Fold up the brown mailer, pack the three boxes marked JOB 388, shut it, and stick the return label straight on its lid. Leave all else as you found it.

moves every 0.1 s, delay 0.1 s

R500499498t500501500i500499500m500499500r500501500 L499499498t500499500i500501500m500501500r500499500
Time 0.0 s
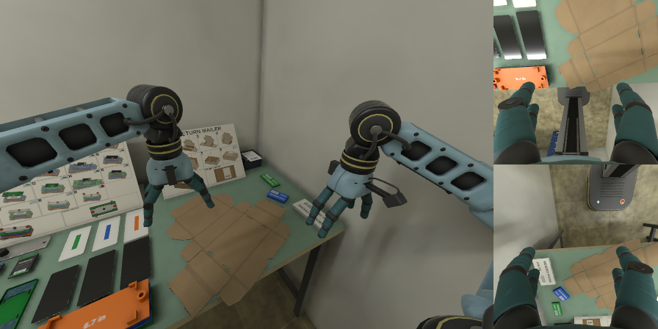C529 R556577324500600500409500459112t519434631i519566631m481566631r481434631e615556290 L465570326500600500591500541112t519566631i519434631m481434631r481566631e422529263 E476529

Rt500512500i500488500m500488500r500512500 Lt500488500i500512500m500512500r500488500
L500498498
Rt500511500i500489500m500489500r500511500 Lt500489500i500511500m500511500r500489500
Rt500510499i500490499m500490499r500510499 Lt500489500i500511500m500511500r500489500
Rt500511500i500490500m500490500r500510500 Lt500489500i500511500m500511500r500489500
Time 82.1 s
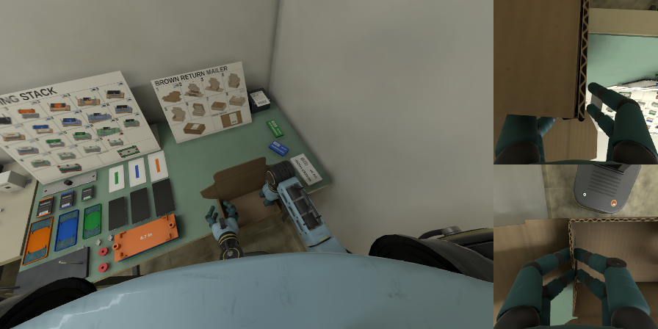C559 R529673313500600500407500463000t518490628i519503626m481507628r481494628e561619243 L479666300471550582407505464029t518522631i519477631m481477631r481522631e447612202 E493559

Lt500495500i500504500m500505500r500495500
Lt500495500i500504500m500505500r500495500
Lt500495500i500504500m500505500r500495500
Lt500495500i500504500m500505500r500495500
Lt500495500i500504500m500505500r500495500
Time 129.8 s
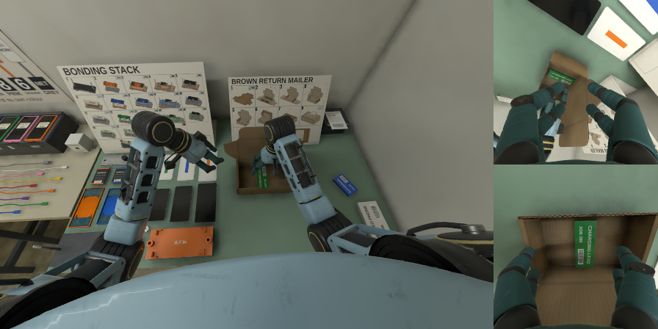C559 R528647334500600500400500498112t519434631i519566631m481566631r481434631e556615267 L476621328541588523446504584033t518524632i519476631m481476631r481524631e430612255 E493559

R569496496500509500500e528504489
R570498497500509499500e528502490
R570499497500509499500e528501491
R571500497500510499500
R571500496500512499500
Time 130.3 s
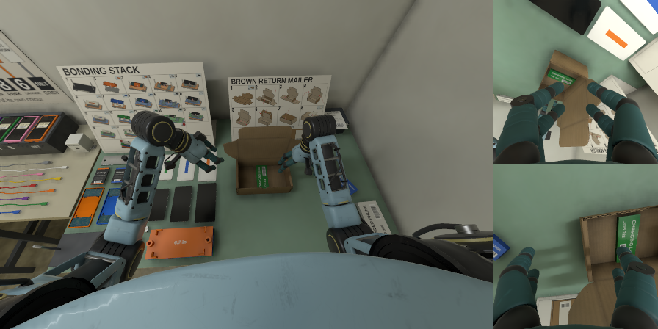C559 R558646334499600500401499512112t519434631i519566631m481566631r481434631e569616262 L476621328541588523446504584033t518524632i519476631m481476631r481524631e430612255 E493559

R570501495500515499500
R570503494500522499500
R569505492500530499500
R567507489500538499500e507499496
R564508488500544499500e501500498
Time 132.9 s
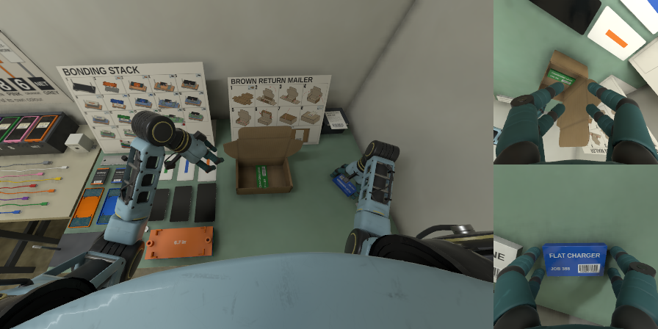C559 R607668328500600500448500585099t519442632i519557632m481558632r481443632e576616258 L476621328541588523446504584033t518524632i519476631m481476631r481524631e430612255 E493559

Rt500497499i500505499
Ri500509498m500507498r500493498
Ri500505499
Rt500504500i500496500m500497500r500504500
R500499499i500495500m500496500r500505500
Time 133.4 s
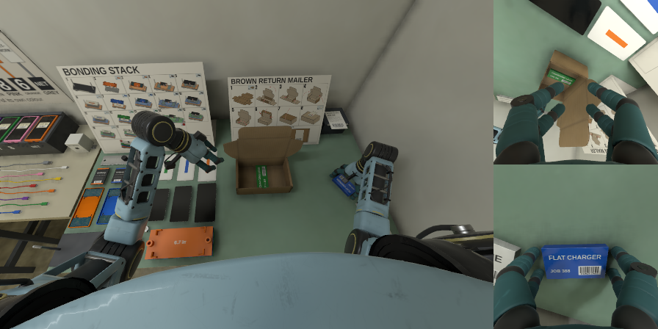C559 R607669328500600500448500585102t519441631i519559631m481559631r481441631e576616258 L476621328541588523446504584033t518524632i519476631m481476631r481524631e430612255 E493559

Rt500504500r500505500
Rt500504500i500496500m500496500r500505500
Rt500504500i500496500m500496500r500505500
Rt500504500i500496500m500496500r500505500
Rt500504500i500496500m500496500r500505500
Rt500502500
Rt500506501i500489501m500490501r500510501
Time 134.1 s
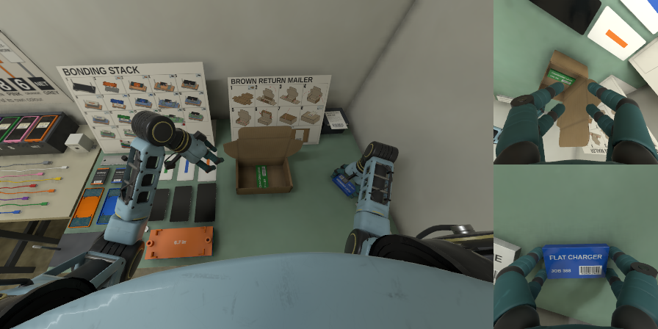C559 R607669328500600500448500585086t519449631i519551631m481552631r481450631e576616258 L476621328541588523446504584033t518524632i519476631m481476631r481524631e430612255 E493559

Rt500510501i500482501m500482501r500517501
Rt500511501i500481501m500481501r500519501
hold
R499497499m500483501
R499486499
R497472500500498500500
R487462502500490500500
R474458504500479500500
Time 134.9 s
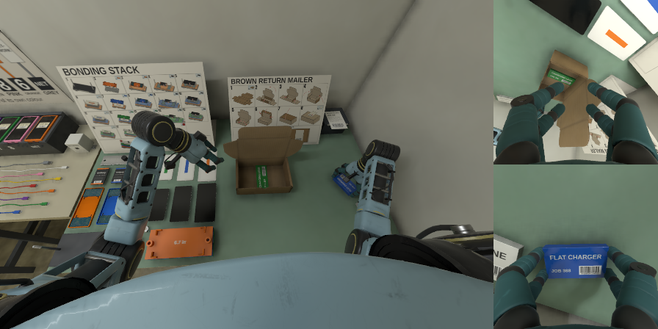C559 R606664328500600500447500585084t519450632i519550631m481550632r481451631e576616258 L476621328541588523446504584033t518524632i519476631m481476631r481524631e430612255 E493559

R458461507500466500500e499500502
R446466509500456500500
R436472510500452500500
R431476509500452500500
R428481508500459501500
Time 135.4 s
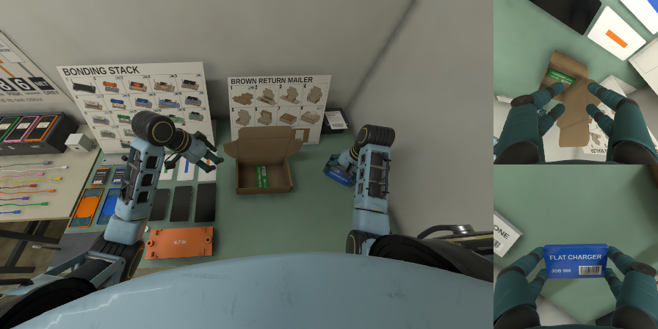C559 R588650331501600500413500549084t519450632i519550631m481550632r481451631e576615258 L476621328541588523446504584033t518524632i519476631m481476631r481524631e430612255 E493559

R426486506500466501500
R425492505500474501500e479501512
R424496504500480501500e473501512
R424498503500484501500
R424499503500486501500
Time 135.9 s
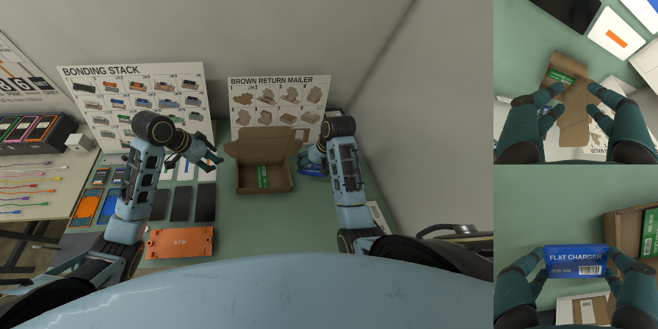C559 R563646334501600500401501512084t519450632i519550631m481550632r481451631e571616262 L476621328541588523446504584033t518524632i519476631m481476631r481524631e430612255 E493559

R424500502500488501500
R425503501500490501500
R426507499500493501500
R430511497
R449509497e472496503
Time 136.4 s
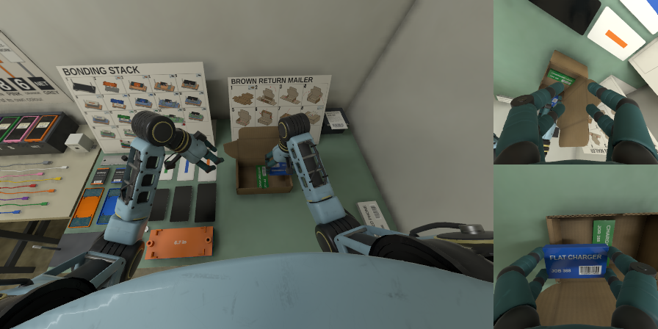C559 R530648335500600500400500496084t519450632i519550631m481550632r481451631e556614267 L476621328541588523446504584033t518524632i519476631m481476631r481524631e430612255 E493559

R470505498501499501500
hold
hold
hold
hold
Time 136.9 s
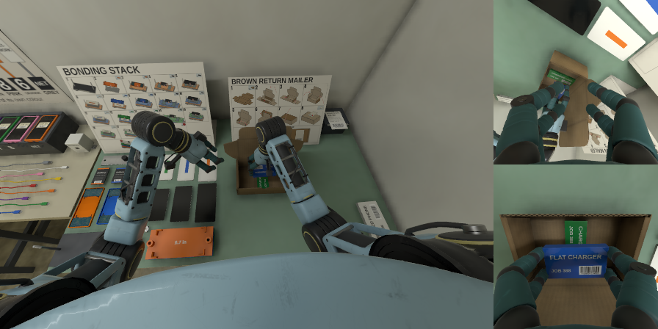C559 R520650334500600500400500495084t519450632i519550631m481550632r481451631e552614267 L476621328541588523446504584033t518524632i519476631m481476631r481524631e430612255 E493559

hold
hold
R501510499
R501521499
R501530499
R500532500
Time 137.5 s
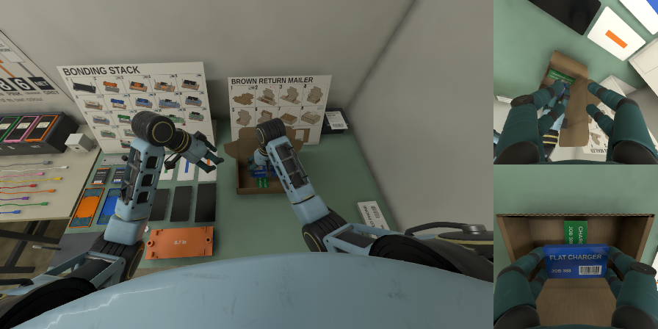C559 R520652334500600500400500495084t519450632i519550631m481550632r481451631e552614267 L476621328541588523446504584033t518524632i519476631m481476631r481524631e430612255 E493559

R500528500
R500523499
R501518499
R501513499
R501508499
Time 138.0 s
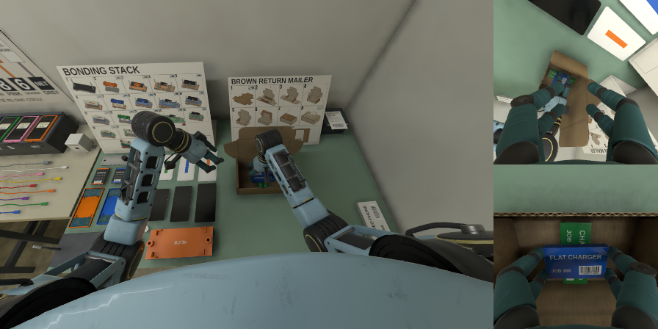C559 R520664335500600500400500495084t519450632i519550631m481550632r481451631e553615265 L476621328541588523446504584033t518524632i519476631m481476631r481524631e430612255 E493559

hold
hold
hold
hold
R500501499t500505501i500491501m500492501r500509501
Rt500499500i500499500m500501500r500499500
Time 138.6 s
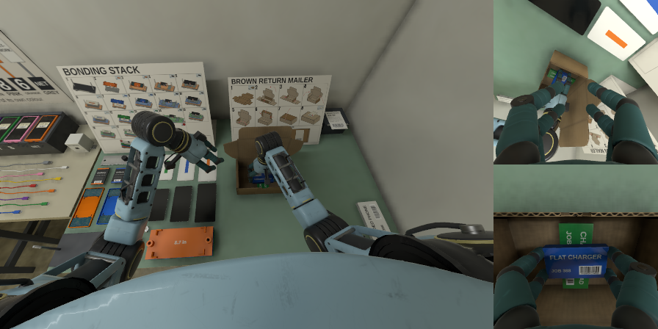C559 R520665335500600500400500495084t519450632i519550631m481550632r481451631e553615265 L476621328541588523446504584033t518524632i519476631m481476631r481524631e430612255 E493559

Rt500498500i500502500m500502500r500498500
R500499499t500496500i500504500m500504500r500496500
R501497499t500490500i500511500m500510500r500489500
R501493499t500489500i500511500m500511500r500488500
R501478499t500493500i500508500m500507500r500492500
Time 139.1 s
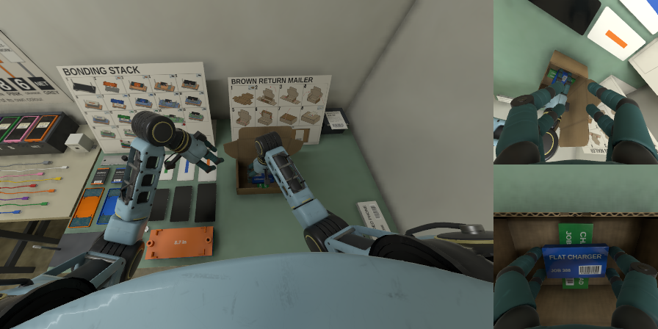C559 R520665335500600500400500495103t519440632i519559631m481560632r481441631e553615265 L476621328541588523446504584033t518524632i519476631m481476631r481524631e430612255 E493559

R501461499500501500500
R507450498500504500500
R516448498500509500500
R534461497500519500500e503501498
R552476497500529500500e507504491
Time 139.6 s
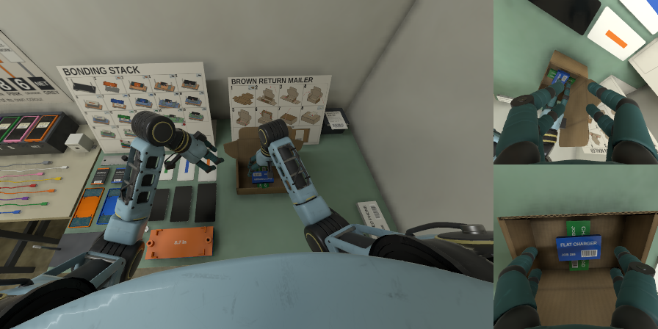C559 R524648334499600501400499503109t519437632i519563631m481562632r481437631e554615266 L476621328541588523446504584033t518524632i519476631m481476631r481524631e430612255 E493559

R565490496500537500500
R572496496500540500500
R573499496500542500500
R573499496500542500500
R574500495500542500500
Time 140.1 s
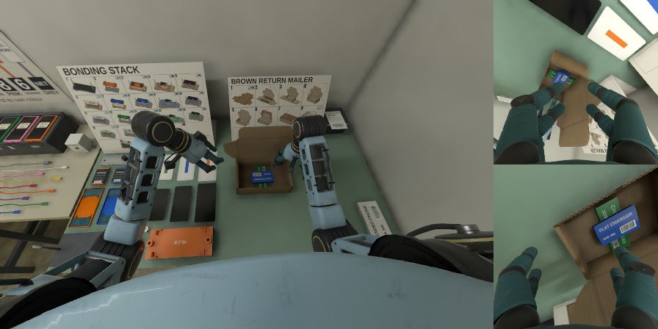C559 R550646334498600501415498553109t519437632i519563631m481562632r481437631e558616261 L476621328541588523446504584033t518524632i519476631m481476631r481524631e430612255 E493559

R574500493501540500500
R573501488501532500500
R571502482501521499500e517502490
R567503473500505499500
R563504464500489498500
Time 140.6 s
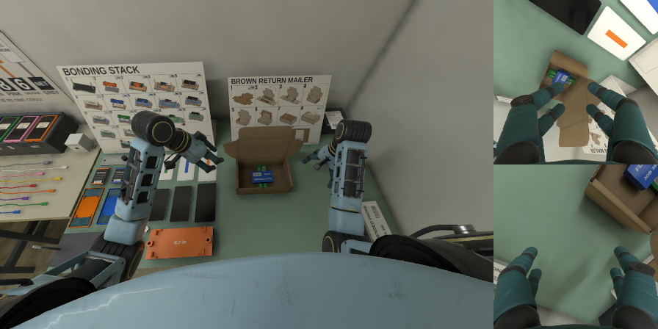C559 R576646330498600503441497581109t519437632i519563631m481562632r481437631e563617258 L476621328541588523446504584033t518524632i519476631m481476631r481524631e430612255 E493559

R558504456499475499500
R554504451499466498500
R552504449499462498500
R551505449499460499500
R550505449499460499500
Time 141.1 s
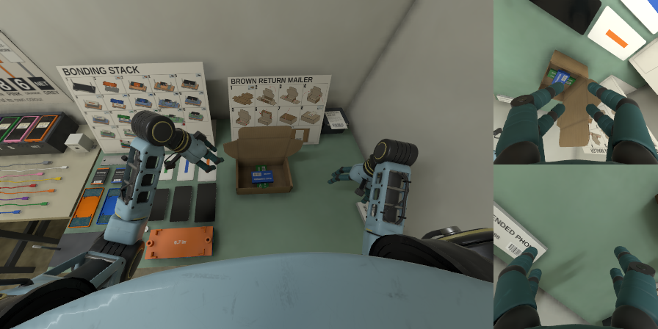C559 R598648313499600502416498554109t519437632i519563631m481562632r481437631e577617244 L476621328541588523446504584033t518524632i519476631m481476631r481524631e430612255 E493559

R550505449499459499500e531480452
R550506449499460499500e526478453
R547509452499462499500
R536518463500471499500
R523526476500481499500
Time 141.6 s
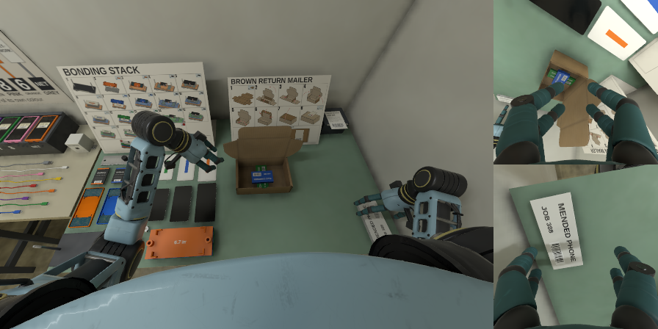C559 R619652292499600500400499499109t519437632i519563631m481562632r481437631e590608222 L475621329541588523446504584033t518524632i519476631m481476631r481524631e430612255 E493559

R511524487
hold
R500505497500499499500
hold
hold
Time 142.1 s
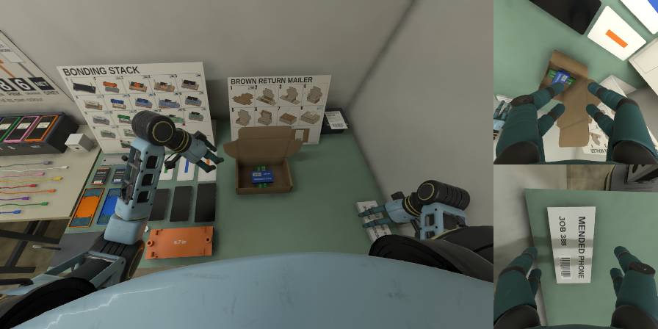C559 R622659289500600500400500491109t519437632i519563631m481562632r481437631e591606220 L475621329541588523446504584033t518524632i519476631m481476631r481524631e430612255 E493559

hold
R499500499
R499504499t500504500i500496500m500496500r500504500
R500512500
R500519499i500496500r500504500
R500521499t500502500i500496501m500496501r500504501
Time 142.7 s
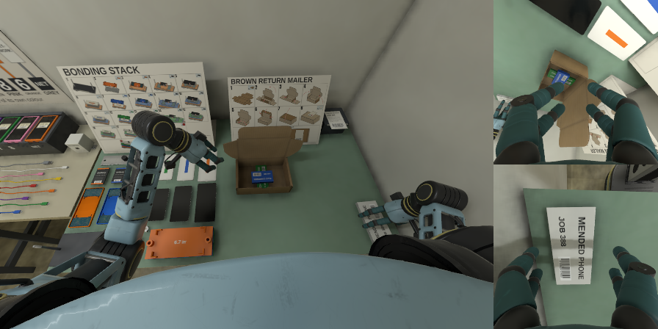C559 R622660289500600500400500491104t519441632i519560632m481560632r481440632e590607220 L475621329541588523446504584033t518524632i519476631m481476631r481524631e430612255 E493559

R500520499t500499500i500501500m500501500r500499500
R499518499t500504500i500494501m500494501r500506501
R499514499t500499499i500502499m500502499r500498499
Rt500504501i500494501m500495501r500506501
Rt500498500i500502499m500502499r500498499
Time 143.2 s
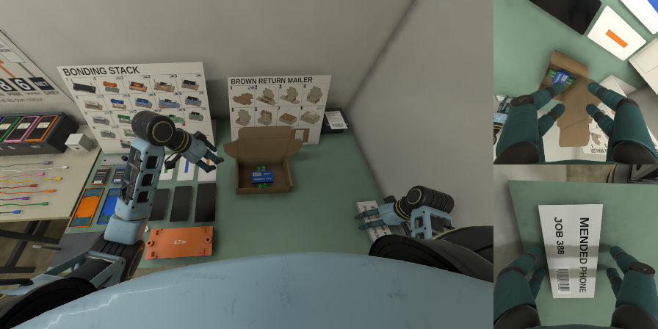C559 R623668289500600500400500491097t519444632i519556632m481556632r481444632e590607220 L475621329541588523446504584033t518524632i519476631m481476631r481524631e430612255 E493559

R499501499t500499500
hold
hold
hold
Rt500504500i500496500m500496500r500505500
hold
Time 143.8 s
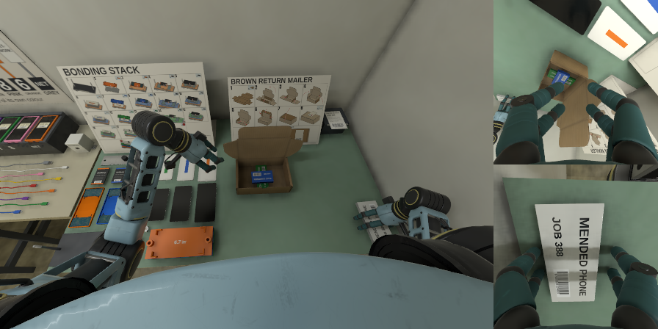C559 R622669289500600500400500491099t519443631i519557631m481557631r481443631e590607220 L475621329541588523446504584033t518524632i519476631m481476631r481524631e430612255 E493559

Rt500504500i500495500m500496500
Rt500504500i500496500m500496500r500505500
Rt500504500i500496500m500496500r500505500
Rt500504500i500495500m500496500r500505500
Rt500504500m500496500r500505500
Rt500504500i500495500m500496500r500499500
